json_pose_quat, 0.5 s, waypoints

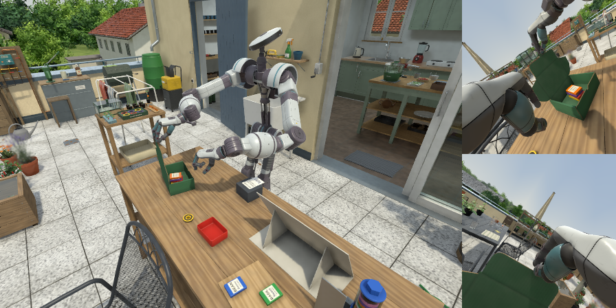R 911 17 327, 56 -15 -81, 79 -22 58, 0, tips 21 49 152, 30 64 155, 6 63 154. L 823 299 212, 24 -29 -93, -58 72 -37, 16, tips 21 -32 153, 23 -83 154, 9 -54 93. Base. Camera 1426 1260 934, -57 -66 -49, -75 66 -2
{"right": {"position": [0.911, 0.017, 0.327], "rotation": [0.241, 0.758, 0.578, 0.186], "gripper": 0.000, "thumb": [0.021, 0.049, 0.152], "index": [0.030, 0.064, 0.155], "middle": [0.006, 0.063, 0.154]}, "left": {"position": [0.823, 0.299, 0.212], "rotation": [0.066, -0.328, 0.925, -0.178], "gripper": 0.016, "thumb": [0.021, -0.032, 0.153], "index": [0.023, -0.083, 0.154], "middle": [0.009, -0.054, 0.093]}, "base": [0.000, 0.000, 0.000]}

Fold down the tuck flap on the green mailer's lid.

{"right": {"position": [0.912, 0.016, 0.325], "thumb": [0.022, 0.051, 0.151], "index": [0.030, 0.061, 0.153]}, "left": {"position": [0.824, 0.299, 0.212], "rotation": [0.068, -0.332, 0.924, -0.179], "thumb": [0.021, -0.033, 0.153], "index": [0.023, -0.084, 0.155]}}
